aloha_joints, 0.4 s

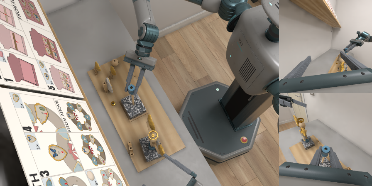R joints 86 50 -82 130 -119 55 40, 600 -83 238, 52 55 -65, 73 -68 0, 30. L joints 25 62 -16 108 -52 39 -42, 632 285 288, 53 -85 -7, -82 -53 23, 128. Torso joints 699. Base. Camera 728 412 1404, -12 -37 -92, -94 35 -1
[0.435, 1.078, -0.282, 1.892, -0.912, 0.687, -0.728, 1.00, 1.495, 0.879, -1.429, 2.262, -2.073, 0.958, 0.702, 0.23, 0.699, 0.000, 0.000, 0.000]

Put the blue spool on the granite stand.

[0.440, 1.080, -0.282, 1.893, -0.912, 0.687, -0.724, 1.00, 1.351, 0.880, -1.487, 2.245, -2.262, 0.875, 0.729, 0.16, 0.696, 0.000, 0.000, 0.000]
